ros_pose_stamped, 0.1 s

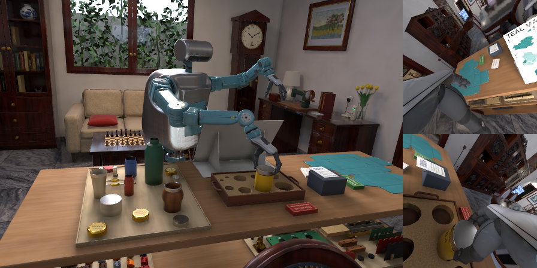R 682 -282 947, 1 -1 -100, 100 -2 1, 66, tips 15 6 124, 24 87 125, 6 87 125. L 468 360 1151, 0 0 -100, -99 17 0, 96, tips 15 12 123, 23 -106 124, 6 -106 125. Base. Camera 1027 -1340 1391, -51 81 -28, 84 55 6
right_pose: {position: {x: 0.6817, y: -0.2815, z: 0.9473}, orientation: {x: 0.714, y: 0.700, z: 0.000, w: 0.005}}
right_gripper: {position: 0.0664}
right_thumb: {thumb_x: 0.0152, thumb_y: 0.0057, thumb_z: 0.1244}
right_index: {index_x: 0.0239, index_y: 0.0870, index_z: 0.1253}
right_middle: {middle_x: 0.0061, middle_y: 0.0871, middle_z: 0.1250}
left_pose: {position: {x: 0.4683, y: 0.3599, z: 1.1513}, orientation: {x: -0.645, y: 0.764, z: 0.000, w: 0.000}}
left_gripper: {position: 0.0960}
left_thumb: {thumb_x: 0.0152, thumb_y: 0.0120, thumb_z: 0.1231}
left_index: {index_x: 0.0233, index_y: -0.1056, index_z: 0.1243}
left_middle: {middle_x: 0.0061, middle_y: -0.1062, middle_z: 0.1253}
base: {forward: 0.0000, left: 0.0000, turn_left: 0.000}

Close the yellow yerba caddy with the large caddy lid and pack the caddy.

right_gripper: {position: 0.0642}
right_thumb: {thumb_x: 0.0152, thumb_y: 0.0047, thumb_z: 0.1244}
right_index: {index_x: 0.0239, index_y: 0.0871, index_z: 0.1253}
right_middle: {middle_x: 0.0061, middle_y: 0.0872, middle_z: 0.1251}
left_pose: {position: {x: 0.4680, y: 0.3597, z: 1.1516}, orientation: {x: -0.645, y: 0.764, z: 0.000, w: 0.001}}
base: {forward: 0.0000, left: -0.0002, turn_left: 0.000}
